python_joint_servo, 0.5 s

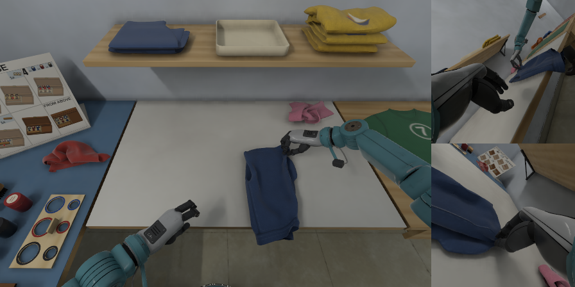R joints 52 36 -54 47 116 -52 -84, 579 -259 33, 14 24 -96, 48 84 27, 0, tips 14 36 124, 20 49 125, 5 50 125. L joints -19 33 -31 124 14 -11 -1, 319 68 67, 46 -41 -79, -59 53 -61, 26, tips 15 -26 124, 21 -67 125, 4 -67 125. Torso joints 354. Base. Head 0 50. Camera 130 0 606, 65 0 -76, 0 -100 0
right.servo_j([0.911, 0.625, -0.949, 0.822, 2.032, -0.905, -1.461])
right.gripper.move(0.000)
right.move_thumb(0.014, 0.036, 0.124)
right.move_index(0.020, 0.049, 0.125)
right.move_middle(0.005, 0.050, 0.125)
left.servo_j([-0.325, 0.584, -0.544, 2.164, 0.236, -0.186, -0.013])
left.gripper.move(0.026)
left.move_thumb(0.015, -0.026, 0.124)
left.move_index(0.021, -0.067, 0.125)
left.move_middle(0.004, -0.067, 0.125)
torso.move(0.354)
base.move(0.000, 0.000, 0.000)
head.move(-0.001, 0.867)

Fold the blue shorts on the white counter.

right.servo_j([0.924, 0.584, -0.964, 0.825, 1.999, -0.873, -1.420])
right.move_thumb(0.018, 0.058, 0.117)
right.move_index(0.019, 0.035, 0.119)
right.move_middle(0.005, 0.044, 0.122)
left.servo_j([-0.325, 0.586, -0.544, 2.163, 0.237, -0.184, -0.012])
left.move_thumb(0.015, -0.027, 0.124)
base.move(-0.007, -0.021, 0.000)
head.move(-0.001, 0.864)
